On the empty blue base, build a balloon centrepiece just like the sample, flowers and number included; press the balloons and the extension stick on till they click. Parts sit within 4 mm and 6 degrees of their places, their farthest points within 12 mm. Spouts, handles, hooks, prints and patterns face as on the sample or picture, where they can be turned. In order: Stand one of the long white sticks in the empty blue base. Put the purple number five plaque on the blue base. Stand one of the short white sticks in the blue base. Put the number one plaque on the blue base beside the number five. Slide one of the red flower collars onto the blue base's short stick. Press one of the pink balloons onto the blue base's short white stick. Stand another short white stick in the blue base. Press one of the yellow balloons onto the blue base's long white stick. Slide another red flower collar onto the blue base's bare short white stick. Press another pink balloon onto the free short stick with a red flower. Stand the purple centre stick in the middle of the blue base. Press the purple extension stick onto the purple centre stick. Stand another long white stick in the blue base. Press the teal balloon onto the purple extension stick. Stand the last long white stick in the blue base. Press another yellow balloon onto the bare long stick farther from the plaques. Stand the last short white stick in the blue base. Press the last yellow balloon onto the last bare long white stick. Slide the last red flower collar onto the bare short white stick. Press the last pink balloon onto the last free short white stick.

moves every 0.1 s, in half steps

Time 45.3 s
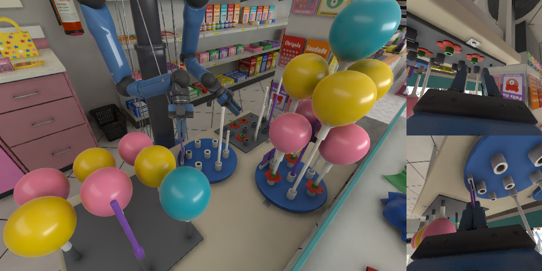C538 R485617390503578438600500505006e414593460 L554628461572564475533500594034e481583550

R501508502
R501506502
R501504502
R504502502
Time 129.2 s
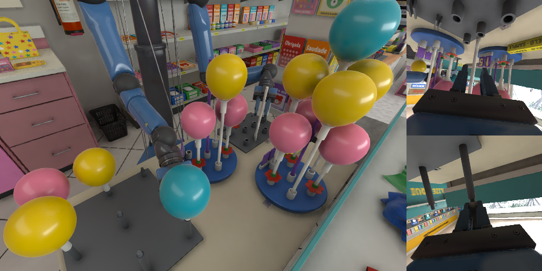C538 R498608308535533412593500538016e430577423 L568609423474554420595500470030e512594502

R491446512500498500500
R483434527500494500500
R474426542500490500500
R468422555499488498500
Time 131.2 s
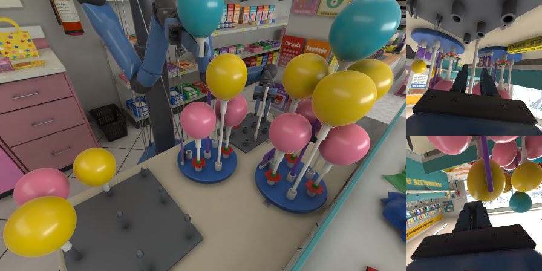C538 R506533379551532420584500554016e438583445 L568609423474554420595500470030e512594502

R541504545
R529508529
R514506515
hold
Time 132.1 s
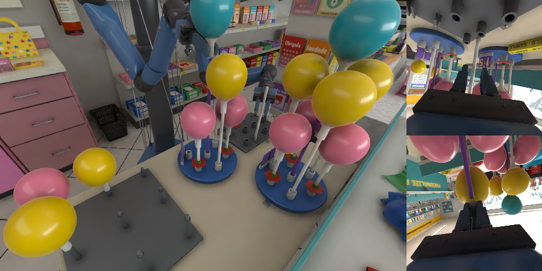C538 R511536385551532420584500554016e440583449 L567610421474554420595500469030e512594502

R500512500 L490520471
R500512500 L489522467
R500512500 L492518472
R500512500502500499500 L493512481
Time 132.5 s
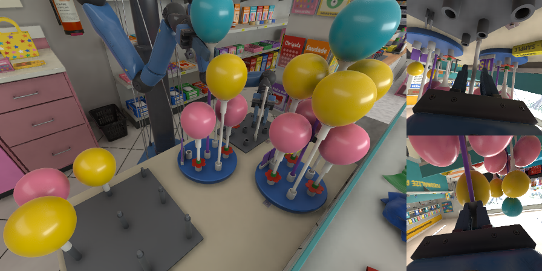C538 R511538385551532420584500554016e438584450 L566614415474554420595500469030e511594501

L497506490
R498502501
hold
hold
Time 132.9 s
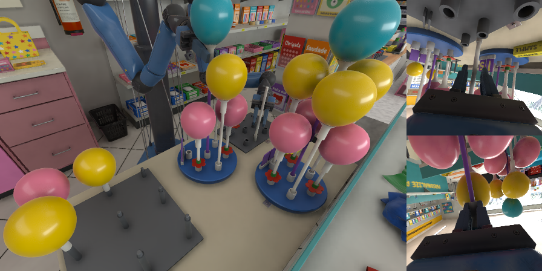C538 R511539385551533421584500554016e438584450 L565615414474554420595500469030e511594500

R502506499
R501514497
R502524496502500503500
R504530495505500504500
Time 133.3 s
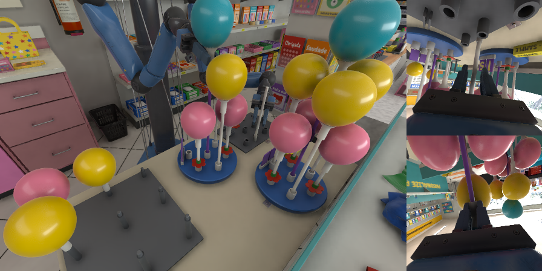C538 R512541384551532420584500554016e436585451 L565615414474554420595500470030e511594500

R503538493507500507500
R505546492510500508500
R505548490
R505546490511500510500
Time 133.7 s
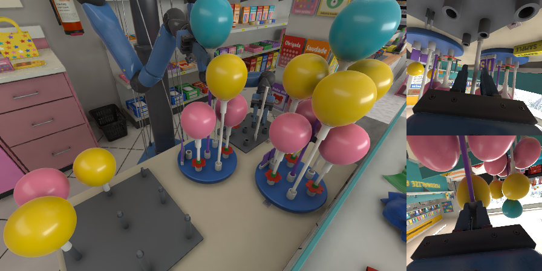C538 R512541385552531420584499554016e436585451 L565614415474554420595500470030e511593500

hold
hold
R505534492508500509500
R502522496506500506500
R502512496505500504500
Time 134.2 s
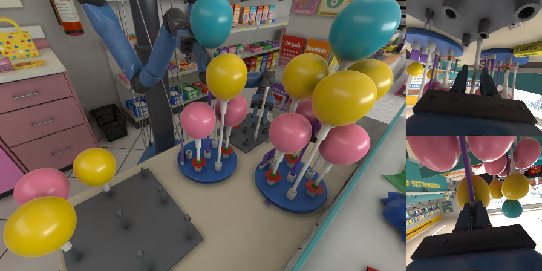C538 R512541385552532420584500554016e436585451 L565615415474554420595500470030e511594500

R501504497504500502500
hold
R500504500501500502500
hold
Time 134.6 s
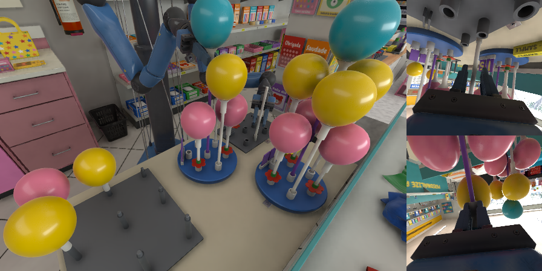C538 R512541384551533421584500554016e436585451 L565615414474554420595500469030e511594500

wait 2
R499504498501500502510 L500500500500500500470
R500504500501500502505
R500504500
hold
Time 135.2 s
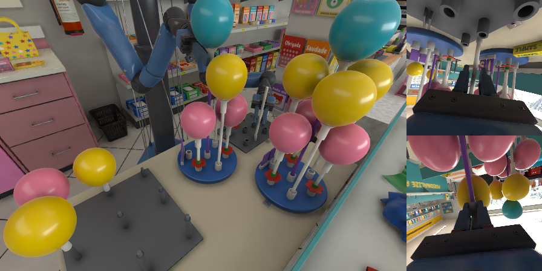C538 R512542384551533421584500554021e436585451 L565615414474554420595500470018e511594500

hold
hold
hold
hold
R500500500500500500516 L500484500
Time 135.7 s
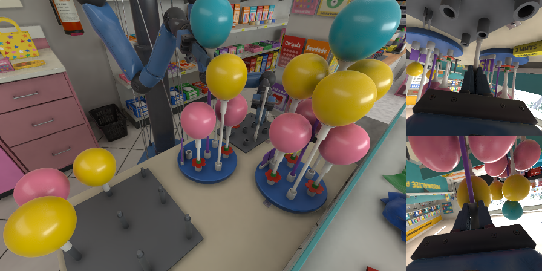C538 R512542384551533421584500554021e436585451 L565615414474554420595500470008e511594500

R499498503 L499466498
R490496515 L493454500
R479496527 L481452500
R469500533 L452460499500502500500
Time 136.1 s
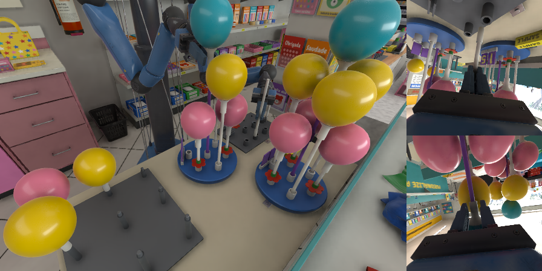C538 R510541387551533421584500554036e435586452 L563606414475555420595500470008e511594500

R458512530 L422474498
R447538509499498498500 L405484497500500500500
R438562484 L399490496
R436572469500498500500 L399492496500500500500
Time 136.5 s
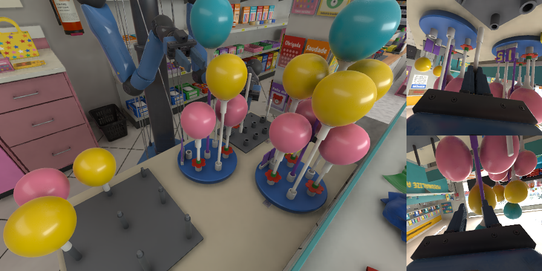C538 R498549389552533421583500555037e421591457 L544602413475555420595500469008e499595507

R439576465500496500500 L403492498
R441576465 L404490500
R441576465500498500500 L402490497500500500500
R440576464500498500500 L404490488
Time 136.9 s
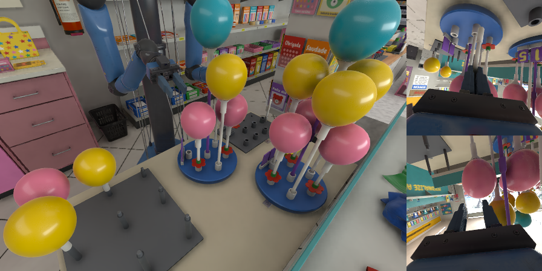C538 R485566381554533423582500557037e402595465 L522600412475556421595500470008e490594518

R438576463500496500500 L406492476
R438574463 L411494461498500501500
R439574462500498500500 L417498448
R440576464498498501500 L427502434498498501500
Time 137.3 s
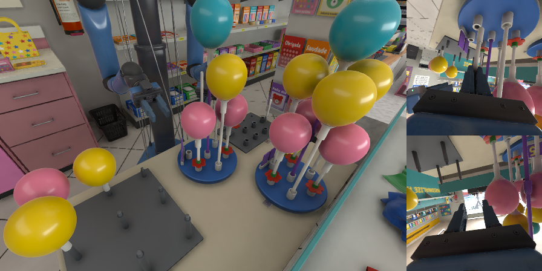C538 R473581374556533424581500559037e392594475 L504598406475555420595499470008e494594522

R440576466497498499500 L441508426
R439578469499498498500 L459512424
R440578471500498500500 L474514431
R441580473500498500500 L489514443
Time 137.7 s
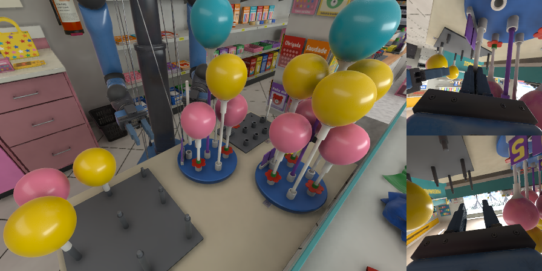C538 R458601365558532425579500561037e392594482 L491601388476555420596500471008e498595510

R443582476500498500500 L497510460498500501500
R443582479497498499500 L502506480
R440578478497498499500
R432568476497498499500
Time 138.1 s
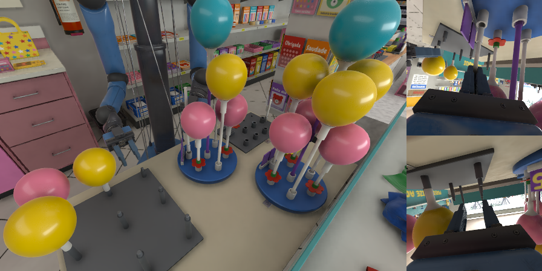C538 R444619360559530425578500562037e396594482 L491602383476554419596500471008e498595506

R424554471496500498500
R423532470492502495500
R426510470492504495500
R439496476495504496500
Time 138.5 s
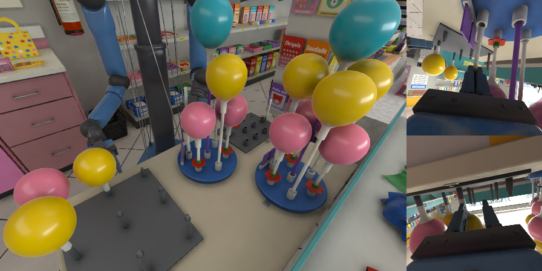C538 R427627353560525424579500561037e399595476 L491602383476554419596500471008e498595506

R457488484496504498500
R480492494497502499500
hold
hold
hold
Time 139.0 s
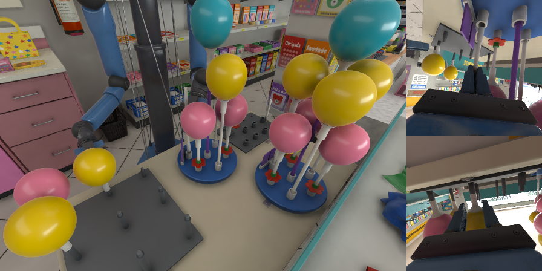C538 R421626351559522422580500560037e399595474 L491602383476554419596500471008e498595506

R500500500
R505502492 L500502500
R514504480 L500506500
R523506469 L500510500
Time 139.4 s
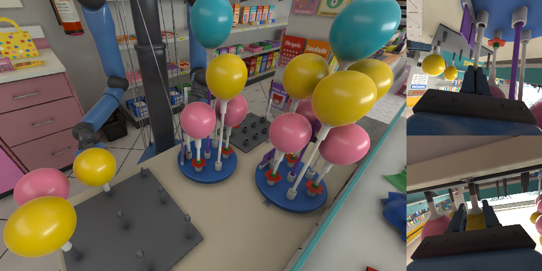C538 R423626349559522422580500560037e399595472 L491603383476554419596500471008e498595506

R528510464 L500514500
R526510466 L500522500
R521508473 L498528501
R511504484 L500534500502500499500
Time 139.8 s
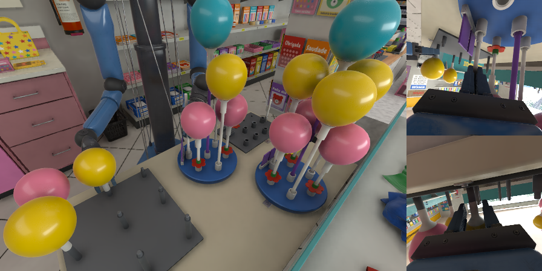C538 R429628341559522422580500560037e398595465 L491609383476554420596500471008e498595507

R505500492 L500534500503500501500
L501526502503500501500
L501520502
L501516502
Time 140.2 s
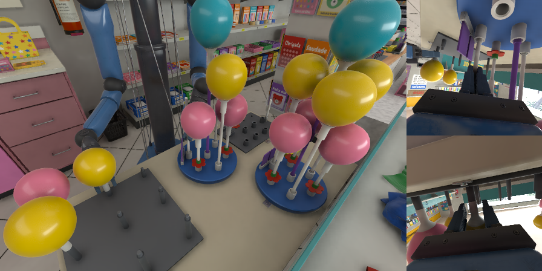C538 R429628341559522422580500560037e398595464 L491611383475554419596500471008e498595508

L500508500
R501502497 L500504500504500500500
hold
hold
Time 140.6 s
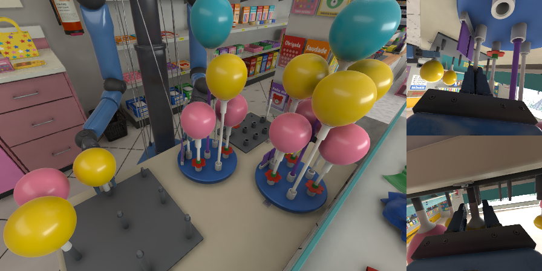C538 R429628341559522422580500560037e398595464 L491611383475554420596500471008e498595508

hold
hold
R500500500500500500463 L500504500502502499521
hold
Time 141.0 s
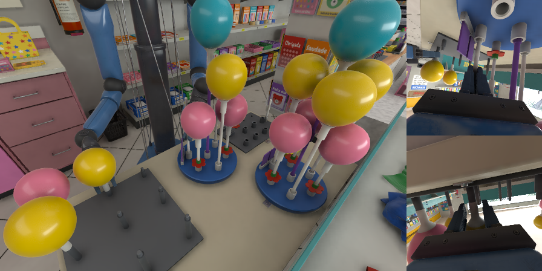C538 R429628341559522422580500560037e398595464 L491611383475554420595500470008e498595508

hold
hold
hold
L500498500
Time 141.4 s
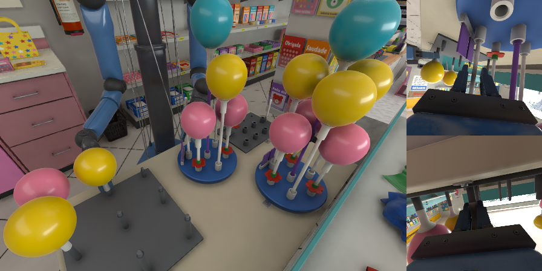C538 R429628341559522422580500560017e398595464 L491612383475555420595500470029e498595508

hold
hold
hold
hold
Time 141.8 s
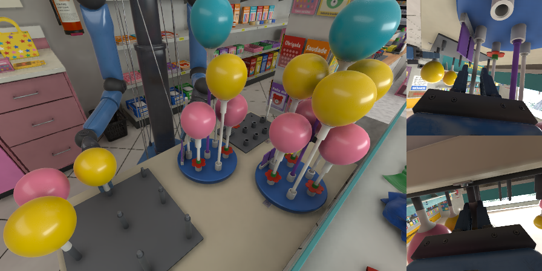C538 R429628341559522422580500560017e398595464 L491612383475555420595500470029e498595508

hold
hold
hold
R500482500 L505494516
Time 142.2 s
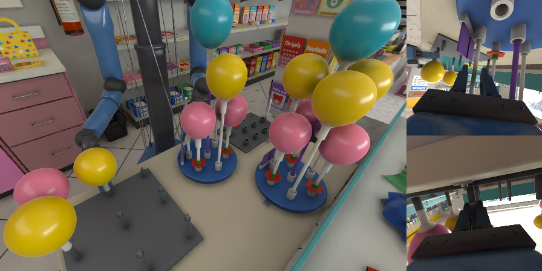C538 R429628341559522422580500560017e398595464 L491612383475555420595500470029e498595508

R501464502 L510490531
R508448509 L515484544
R519438519 L520480556
R535436535499496498500 L530476568502498499500
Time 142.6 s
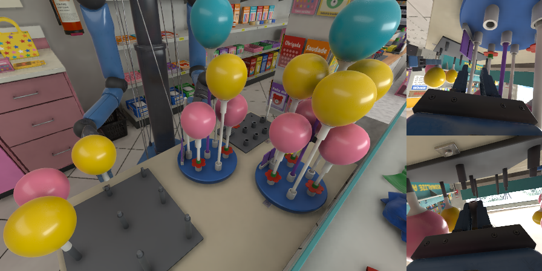C538 R432616344559523422580500560017e398595468 L495608394475555420596500470029e497595516

R550440551 L540472577503496501500
R559448562499496498500 L552470574504494500500
R566452565497494499500 L566470565508492498500
R566454565497494499500 L579472553512488497500
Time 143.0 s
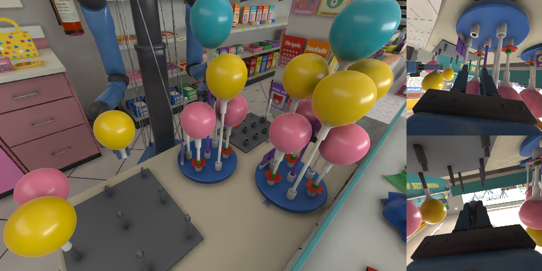C538 R445604358562522424577500563017e396594480 L508601410480559422597500476029e491593526

R565456564499494498500 L590476541514484496500
R565456564499494498500 L596480535512484497500
R565456564499494498500 L598484534511484498500
R565452564499494498500 L597490537508484498500
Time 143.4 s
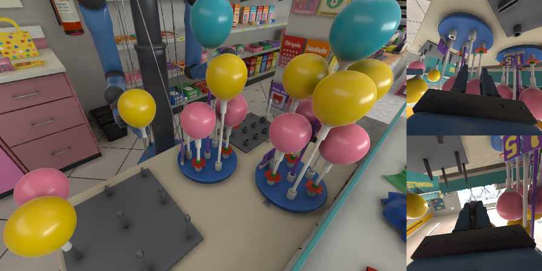C538 R460594372565521427575500566017e390592487 L529597419490566425599501487029e489594519

R566450563499494498500 L597494539506484499500
R566452563499494498500 L594498543503486498500
R567454560499494498500 L592500547500486500500
R569454559500494500500 L587506555498484501500
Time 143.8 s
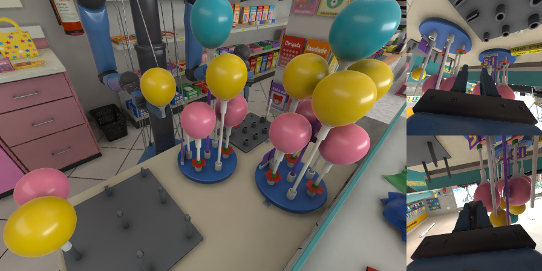C538 R474584386568519429572500569017e382592486 L549597429498566425600501498029e491595513

R570454558500496500500 L582508562499484498500
R572454557500496500500 L578508570497484499500
R573456554500496500500 L573510573497484499500
R576456552500496500500 L567512576496484498500
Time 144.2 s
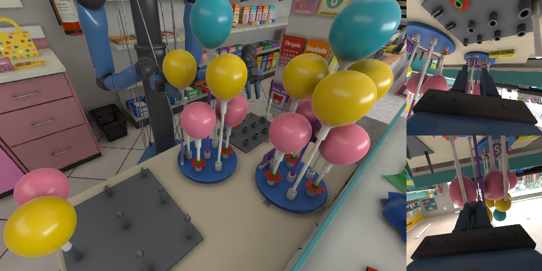C538 R491574399570519431570500571017e384593476 L565598445507565424600500510029e491595510

R580458547500494500500 L564516578495482499500
R585462532501494502500 L565524575493480500500
R589466516503496501500 L566532570492478498500
R583476498503496501500 L563544553491478496500
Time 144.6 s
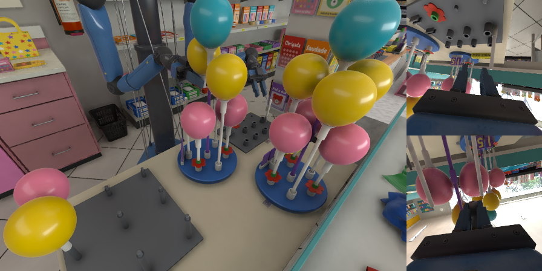C538 R510565405572520434568500573017e400595467 L579604461520559422597500525029e491595508

R572484484502496503500 L555550532491478496500
R553490479 L540546516493480497500
R533496482 L525534503495484499500
R514498489 L512518500
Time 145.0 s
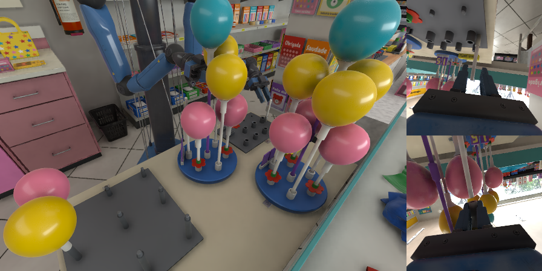C538 R520564402572522435567500574017e413594462 L586613464530555422593500536029e490595508

L502506499
hold
hold
R500506500 L504506488
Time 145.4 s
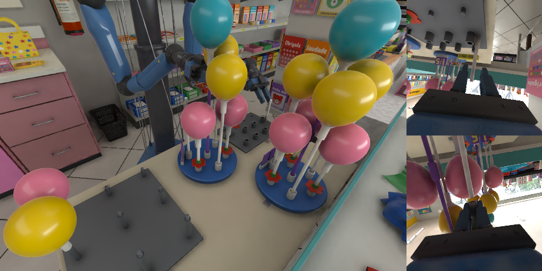C538 R520564401573522435567500574017e414593462 L587614464531555422593500537029e490595508

R500512500 L510516475
R500512500 L512522469
R500510500 L511522468
R500512500 L509518473499498498500
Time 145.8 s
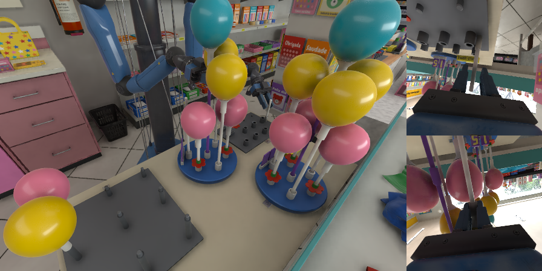C538 R521567401572522435567500574017e413594462 L589619457531555422593500537029e492595508

R498512501 L507512481
R498508501 L504506491
hold
hold
hold
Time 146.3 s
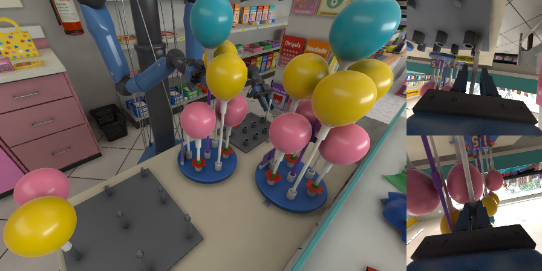C538 R520568401572522435567500574017e412594463 L590620455532554422593500538029e492595509

R500506500
R502516499
R502526499502500503500
R501532497506500506500
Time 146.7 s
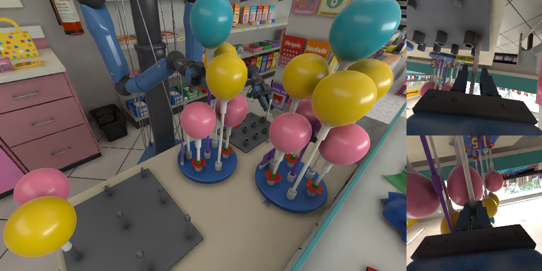C538 R521570401573522435567500574017e411594463 L590620455532554422593500538029e492595509

R501542495507502507500
R502552492508502509500
R504554491
hold
hold
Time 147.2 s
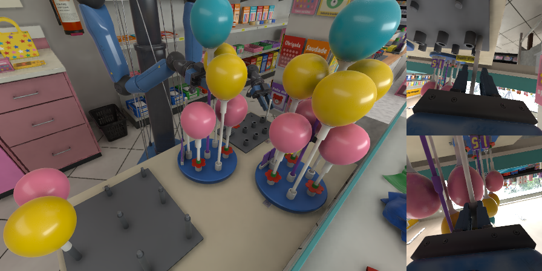C538 R521570401573521434567499574017e411594463 L590619456532554422593500538029e492595509

R502538496506500510500
R501524497504500507500
R501514497503500505500
R502506499502500503500 L502500496
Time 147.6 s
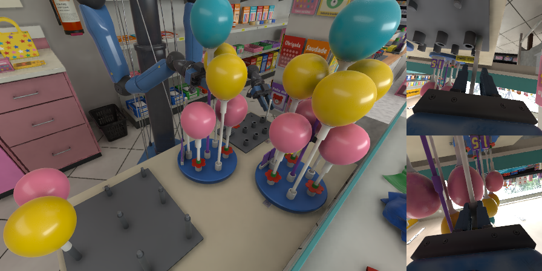C538 R521570401573521435567500574017e411594463 L590620455532554422593500538029e492595509

R500504500
hold
hold
R500500500500500500500
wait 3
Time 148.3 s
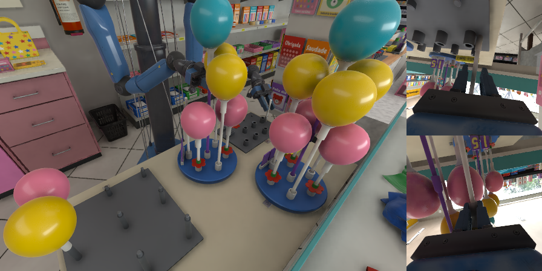C538 R521570401573521435567500574017e411594463 L590620455532554422593500538029e492595509

R500500500500500500510 L500500500500500500470
R500500500500500500505
hold
hold
hold
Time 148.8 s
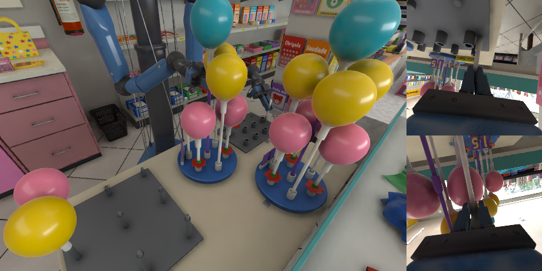C538 R521570401573521435567500574022e411594463 L590620455532554422593500538009e492595509

hold
hold
hold
hold
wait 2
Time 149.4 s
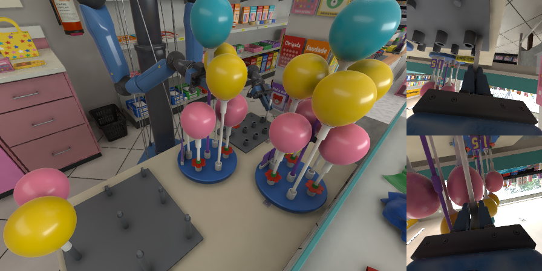C538 R521570401573521435567500574022e411594463 L590620455532554422593500538008e492595509

R500500500500500500516 L500484500
R497500502 L500464500
R486500511501500502500 L496452498
R471500522 L492446491503500501500
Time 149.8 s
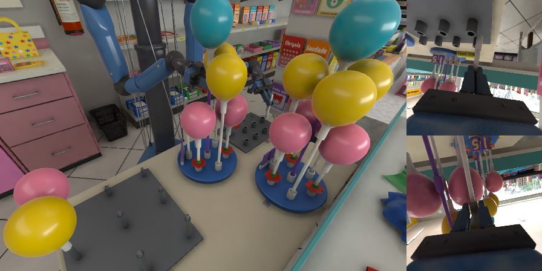C538 R519570403572522435567500574030e410594463 L590612455532555423593500538008e493595509

R456500524500504500500 L477444470504500502500
R440504518500508500500 L459444448504498502500
R422518491501516502500 L449452435507498503500
R410528464503524501500 L443460429507498503500
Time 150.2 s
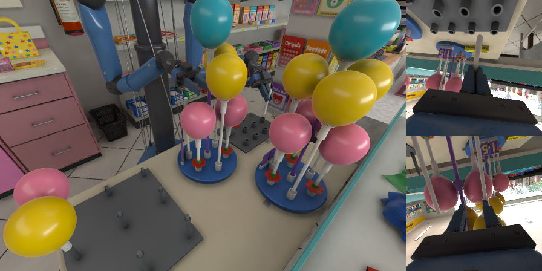C538 R504573403566523428574500568038e399595467 L581600443532559426592500539008e492595510

R408534448503528501500 L437468428507496503500
R411536442501530502500 L434472430505496501500
R414538435501532502500 L427474437503496501500
R418538431504532502500 L422478445501496502500
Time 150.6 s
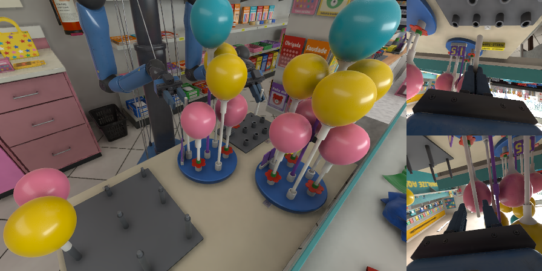C538 R484581390548525416587500549038e389594471 L565594428534562429590499543008e491594514

R422536426504530502500 L414484452498496501500
R429536422503530501500 L410490459497496499500
R436534415501530502500 L406498466497496499500
R443534411501528502500 L404506469496494500500
